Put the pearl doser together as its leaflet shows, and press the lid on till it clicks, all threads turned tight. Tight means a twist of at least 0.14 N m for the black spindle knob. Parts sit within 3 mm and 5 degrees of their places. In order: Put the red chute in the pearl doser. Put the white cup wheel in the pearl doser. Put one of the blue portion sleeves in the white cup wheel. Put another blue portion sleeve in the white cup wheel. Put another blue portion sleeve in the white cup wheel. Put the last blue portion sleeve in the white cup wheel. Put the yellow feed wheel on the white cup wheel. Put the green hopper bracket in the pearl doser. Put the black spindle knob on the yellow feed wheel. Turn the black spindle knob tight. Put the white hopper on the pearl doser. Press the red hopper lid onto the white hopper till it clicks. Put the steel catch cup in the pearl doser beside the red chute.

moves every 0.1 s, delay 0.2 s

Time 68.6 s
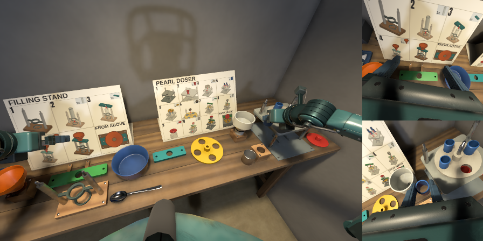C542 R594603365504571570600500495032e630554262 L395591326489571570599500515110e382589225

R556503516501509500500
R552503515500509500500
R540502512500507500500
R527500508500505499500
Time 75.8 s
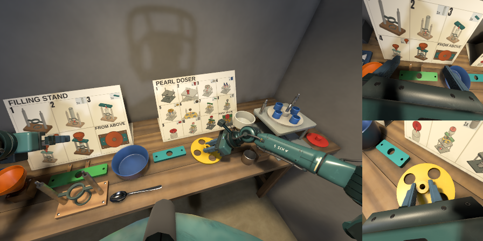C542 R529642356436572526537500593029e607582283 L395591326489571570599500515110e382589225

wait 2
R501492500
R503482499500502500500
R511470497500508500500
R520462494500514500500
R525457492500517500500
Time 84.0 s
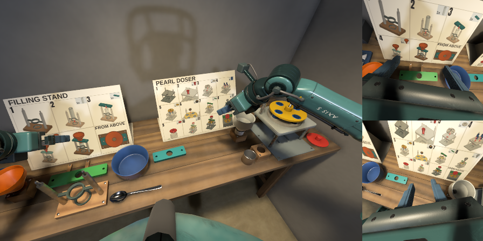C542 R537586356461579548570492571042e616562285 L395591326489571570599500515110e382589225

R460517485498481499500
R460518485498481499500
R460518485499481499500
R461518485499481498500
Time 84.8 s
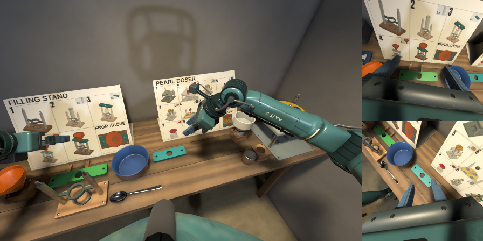C542 R503600344445582517521494597042e598570298 L395591326489571570599500515110e382589225

R462518485498481499500
R462517486499481499500
R462517485499481499500
R463518485499481498500
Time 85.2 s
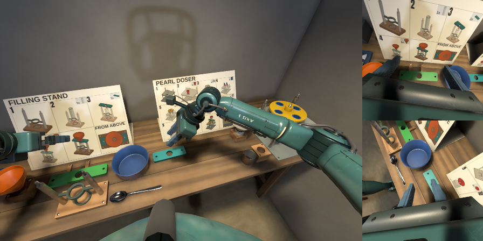C542 R487607338444583499493496600042e585574304 L395591326489571570599500515110e382589225

R464517486499482498500
R471514488499485499500
R480510492500490500500
R490505496500495500500
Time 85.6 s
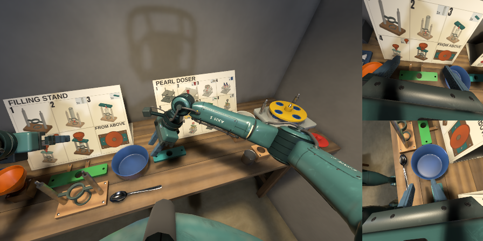C542 R471615331449584482466499594042e567575308 L395591326489571570599500515110e382589225

hold
hold
R500500500
hold
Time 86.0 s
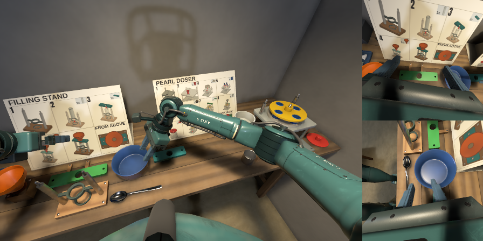C542 R466617329451584477457499590042e561576309 L395591326489571570599500515110e382589225

B500502499
B500505498
B499510497
B498515496
B498519494
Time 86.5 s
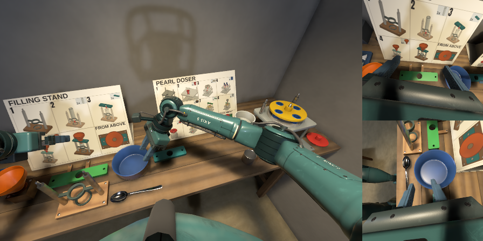C542 R466617329451584477457499590042e561576309 L395591326489571570599500515110e383589225

B498522493
B498526492
B497529491
B497532490
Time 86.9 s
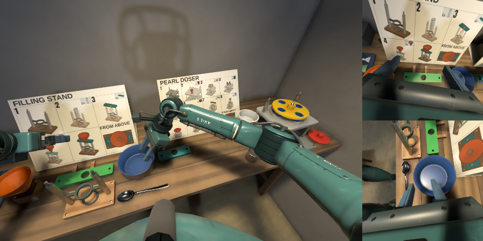C542 R466617329451584477457499590042e562576309 L395591326489571570599500515110e383589225

B497534489
B497536488
B496538488
B496539488
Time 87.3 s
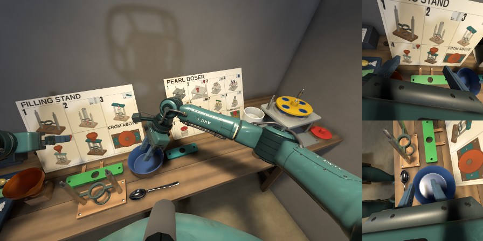C542 R466617329451584477457499590042e562576309 L395591326489571570599500515110e384589225

B496539488
B496539487
B496539487
B497539488
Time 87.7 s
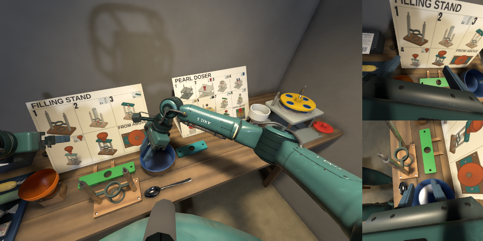C542 R466617329451584477457499590042e563576309 L395591326489571570599500515110e384589225

B497537489
B497535489
B497533489
B497531490
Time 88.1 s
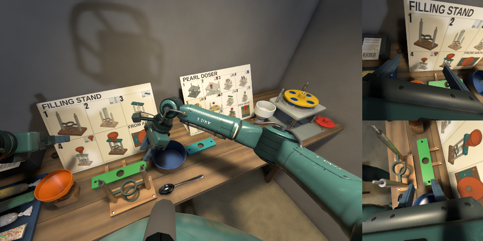C542 R466617329451584477457499590042e563576309 L395591326489571570599500515110e384589225

B497528491
B497524492
B498520494
B498517495
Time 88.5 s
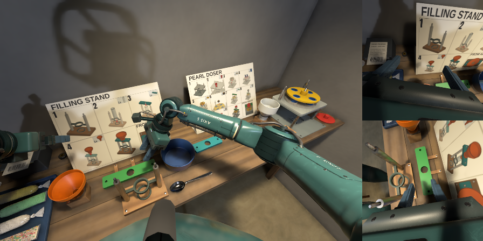C542 R466617329451584477457499590042e562576309 L395591326489571570599500515110e384589225

B499513496
B499508497
B500504499
hold
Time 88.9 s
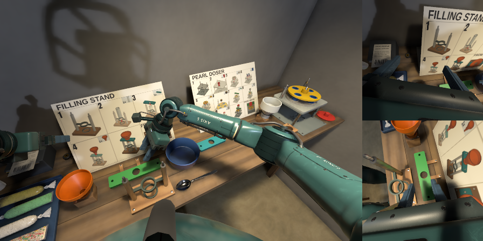C542 R466617329451584477457499590042e562576309 L395591326489571570599500515110e383589225

hold
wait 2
R500505500500500500509
R500510501500500500522
R499514501
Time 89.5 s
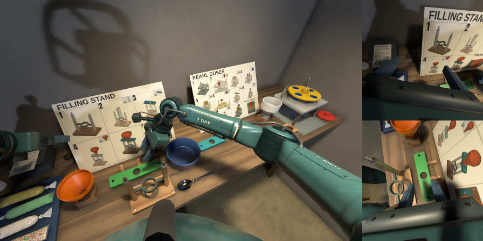C542 R466617329451584477457499590042e561576309 L395591326489571570599500515110e382589225

R499515501500500500519
R499515501
R499512501
R500507501
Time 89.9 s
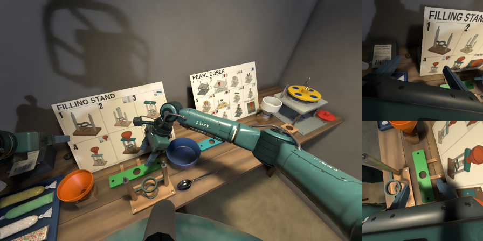C542 R466622329451584477457499590072e560578308 L395591326489571570599500515110e382589225

hold
hold
hold
R498507498499500500497
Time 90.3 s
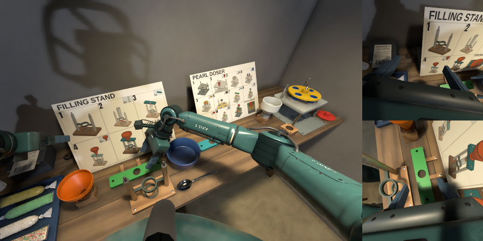C542 R465626330451584477457499590073e559579307 L395591326489571570599500515110e382589225

R496515497499500500493
R494523496499499499500
R494524497
R494523497
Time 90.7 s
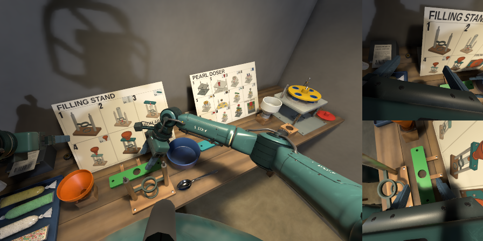C542 R465629329451584476457500590066e558580306 L395591326489571570599500515110e382589225

R496520497500500500495
R496516498
R497513498
R498508499
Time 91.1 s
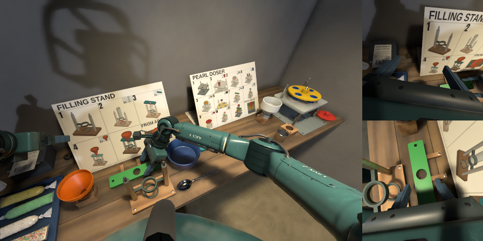C542 R462638328452584475456501590061e554583304 L395591326489571570599500515110e382589225

hold
hold
R500500500500500500474
hold
